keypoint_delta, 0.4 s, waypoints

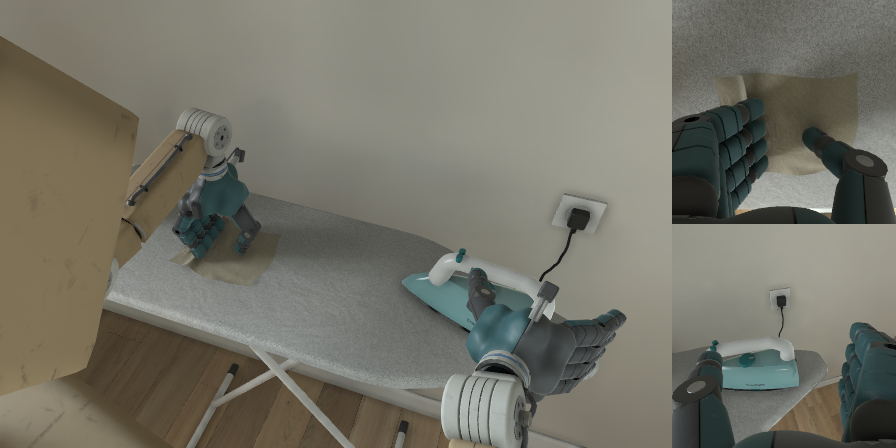R 306 621 467, 52 37 77, 81 5 -58, 156, tips 0 -97 180, 43 93 184, 14 93 184, -14 93 184, -43 93 184. L -217 792 774, 0 100 0, 94 0 -33, 47, tips 0 38 180, 43 -35 183, 14 -35 183, -14 -35 183, -43 -35 183. Camera 1702, 2 69 72, 100 -2 0

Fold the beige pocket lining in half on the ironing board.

R500500500t500500500i500500500m500500500r500500500l500500500 L499505500505499498496500501t500500501i500500500m500500500r500500500l500500500
